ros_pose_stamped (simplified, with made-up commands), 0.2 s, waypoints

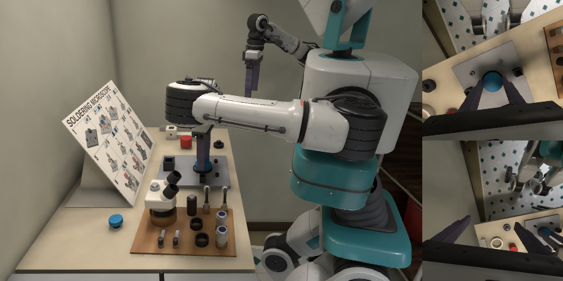R 338 -359 219, 0 0 -100, 0 100 0, 128. L 425 -42 45, 0 0 -100, -9 100 0, 56. Base. Camera 143 756 535, 28 -86 -43, -95 -32 3
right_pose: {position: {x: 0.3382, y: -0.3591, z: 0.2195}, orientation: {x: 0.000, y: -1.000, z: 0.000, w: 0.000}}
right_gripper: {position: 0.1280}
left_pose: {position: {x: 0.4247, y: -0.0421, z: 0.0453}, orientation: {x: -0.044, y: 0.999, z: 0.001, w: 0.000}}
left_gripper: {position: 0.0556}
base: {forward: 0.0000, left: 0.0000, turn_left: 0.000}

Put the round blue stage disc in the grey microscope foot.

left_pose: {position: {x: 0.4260, y: -0.0420, z: 0.0413}, orientation: {x: -0.044, y: 0.999, z: -0.002, w: 0.003}}
left_gripper: {position: 0.0456}
base: {forward: -0.0001, left: 0.0000, turn_left: 0.000}
